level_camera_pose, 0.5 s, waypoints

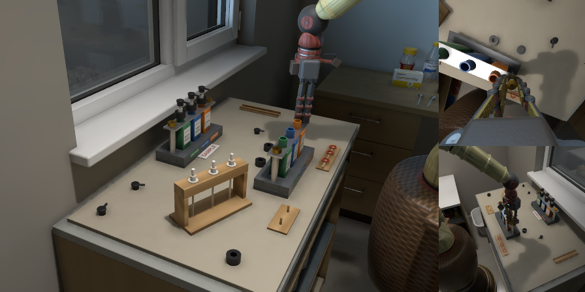R 263 498 1166, 0 100 0, -1 0 100, 24. Base. Camera 655, 2 47 88, 100 -3 0
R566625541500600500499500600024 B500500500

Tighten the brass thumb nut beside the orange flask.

R566624541501600500521500598014
